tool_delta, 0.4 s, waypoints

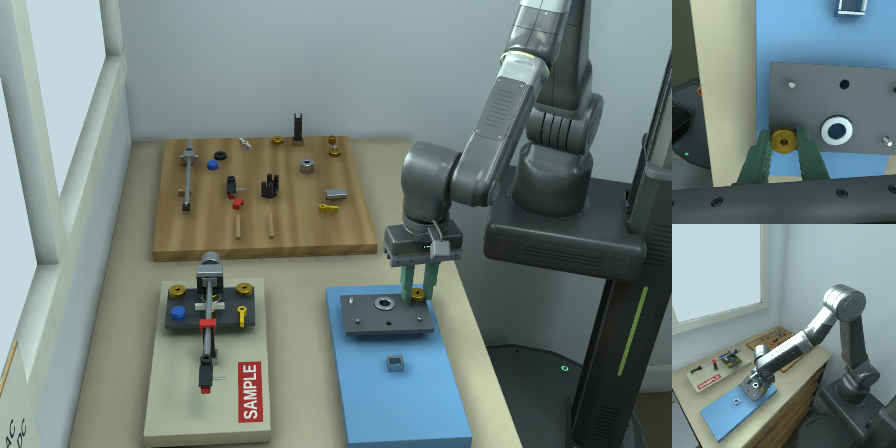R 160 818 1048, 0 100 1, -97 0 -24, 24. Base. Camera 888, 2 55 83, 100 -4 0

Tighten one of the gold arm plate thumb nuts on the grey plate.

R502501500500501611476 B500500500
